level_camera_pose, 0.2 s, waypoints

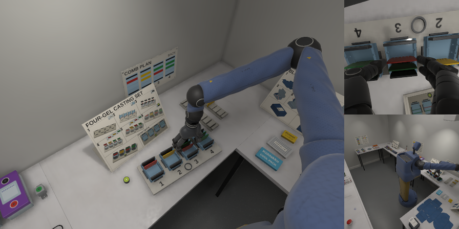R 129 937 574, -1 100 -2, -91 -2 -41, 79, tips 0 -49 176, 15 47 179, -15 58 178. Base. Camera 1001, 4 77 64, 100 -5 0
R532734394499600498409498459079t500500500i500500500m500500500 B500500500

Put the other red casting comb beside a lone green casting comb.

R532734394499600498409498459091t500493501i500508500m500504500
